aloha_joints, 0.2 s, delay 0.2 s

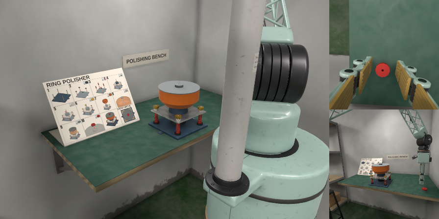R joints 53 56 87 1 38 -139, 560 -694 89, -1 2 -100, 100 -8 -1, 53. Torso joints 227. Base. Camera -265 608 625, 68 -62 -39, -67 -74 1
[0.921, 0.981, 1.525, 0.012, 0.657, -2.417, 0.30, 0.227, 0.000, 0.000, 0.000]

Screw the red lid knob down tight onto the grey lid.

[0.940, 1.034, 1.478, 0.002, 0.633, -2.567, 0.30, 0.227, 0.000, 0.000, 0.000]
